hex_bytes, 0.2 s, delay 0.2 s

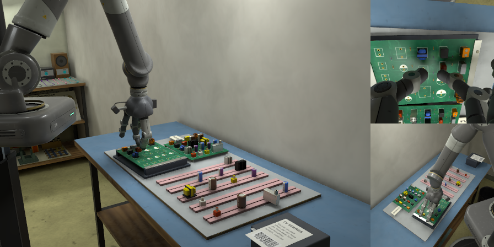R -175 413 1269, -4 100 6, -50 -7 86, 16, tips 0 -20 175, 30 108 170, 0 19 178, -30 108 169. Base. Camera 1301, -1 27 96, 100 3 0

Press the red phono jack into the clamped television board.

7A95B77D28127DAA10E2B8008008008008197EB8008008008008117EF800800800
